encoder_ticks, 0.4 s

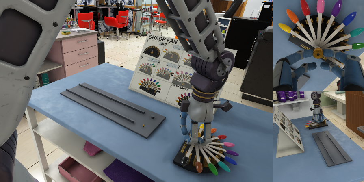R joints 31 26 111 0 43 114, 731 -263 49, 0 0 -100, -82 -58 0, 21, tips 18 -19 131, 18 18 131, -18 12 129, -18 -13 129. Torso joints 361. Base. Camera 267 -325 437, 76 45 -48, 54 -84 6
2403,2338,3313,2045,2539,3343,21,18,-19,131,18,18,131,-18,12,129,-18,-13,129,361,0,0,2048

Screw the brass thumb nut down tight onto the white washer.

2392,2353,3290,2050,2548,3908,6,18,-14,129,18,10,127,-18,9,127,-18,-10,128,361,0,0,2048
